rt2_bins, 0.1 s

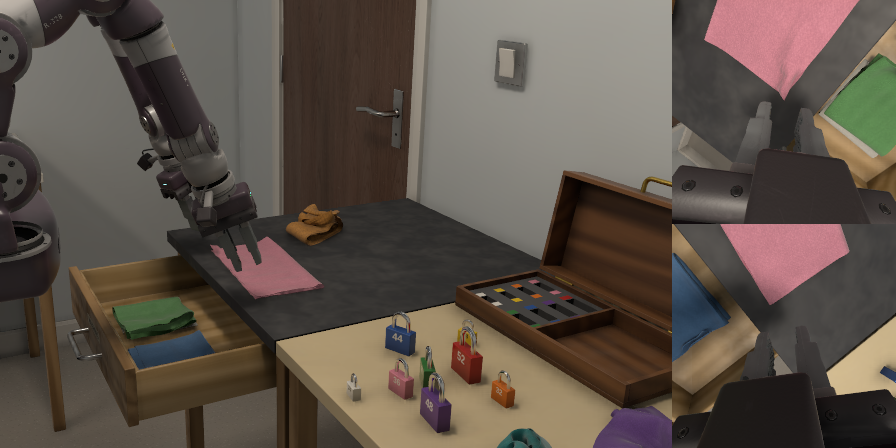R 434 -148 905, 37 -1 -93, 87 -34 35, 24. L 444 123 892, 33 3 -94, -87 -37 -32, 26. Base. Camera 10 -1281 1363, 44 84 -31, 89 -46 2

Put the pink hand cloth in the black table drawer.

0 128 128 128 128 128 128 190 128 128 128 128 128 128 185 128 128 128
